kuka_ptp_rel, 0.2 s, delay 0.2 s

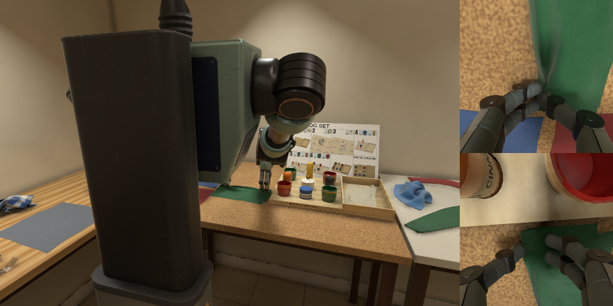R joints 48 -14 41 -9 -89 -165, 631 -92 31, 0 1 -100, -100 8 1, 24, tips 0 -22 145, 12 19 147, -12 18 146. L joints 50 -13 37 -8 -87 6, 640 101 30, 0 -1 -100, -100 7 0, 0, tips 0 9 146, 12 -1 147, -12 -2 146. Torso joints 737. Base. Camera -466 -265 510, 92 28 -28, 29 -96 -2

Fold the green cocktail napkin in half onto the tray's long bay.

R: PTP_REL {A1 1.07, A2 0.10, A3 -1.22, A4 0.26, A5 0.17, A6 0.11}
R: GRIP(30.2)
